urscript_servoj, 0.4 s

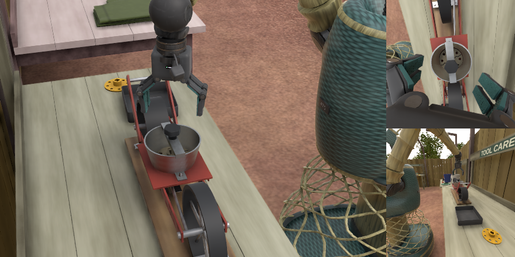R joints 148 0 45 92 -24 -65 160, 669 147 273, 1 2 -100, 94 -34 0, 112. Torso joints 437. Camera 857 1092 861, -20 -81 -55, -97 24 0
servoj([2.5786, 0.0050, 0.7842, 1.6122, -0.4216, -1.1295, 2.7987])
rq_move(0)
set_torso([0.437])

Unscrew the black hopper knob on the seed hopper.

servoj([2.5744, -0.0070, 0.7789, 1.6083, -0.4243, -1.1383, 2.7937])
